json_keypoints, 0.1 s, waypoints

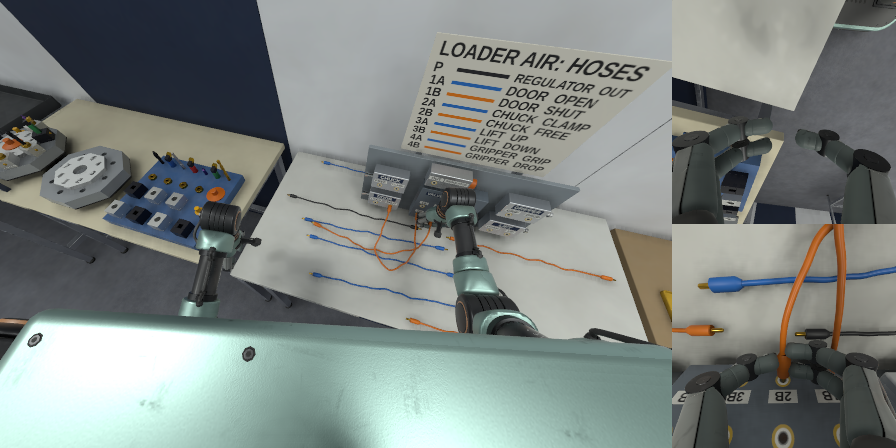R 563 -327 48, 22 -5 -97, 19 98 0, 6, tips 0 -13 129, 12 9 130, -12 11 131. L 371 339 126, -1 26 -97, -100 -3 0, 22, tips 0 20 129, 12 -19 130, -12 -19 131. Base. Camera 120 4 787, 50 3 -87, 6 -100 0
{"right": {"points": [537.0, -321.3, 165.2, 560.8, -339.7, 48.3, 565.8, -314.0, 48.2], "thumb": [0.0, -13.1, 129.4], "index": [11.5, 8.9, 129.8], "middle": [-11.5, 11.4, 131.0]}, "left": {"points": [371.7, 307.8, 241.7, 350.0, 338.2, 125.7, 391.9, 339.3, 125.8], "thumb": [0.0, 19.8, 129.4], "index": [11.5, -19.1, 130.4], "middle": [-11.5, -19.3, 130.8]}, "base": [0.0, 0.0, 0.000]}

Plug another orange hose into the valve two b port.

{"right": {"points": [543.9, -323.4, 165.9, 568.3, -339.0, 49.0, 572.3, -319.4, 49.0], "thumb": [0.0, 0.5, 120.6], "index": [11.5, -0.9, 124.1], "middle": [-11.5, -1.3, 123.5]}, "left": {"points": [371.4, 307.6, 241.9, 349.3, 338.0, 125.9, 392.0, 339.2, 126.0], "thumb": [0.0, 20.7, 129.4], "index": [11.5, -19.9, 130.6], "middle": [-11.5, -19.1, 130.8]}, "base": [-0.1, -0.3, 0.000]}
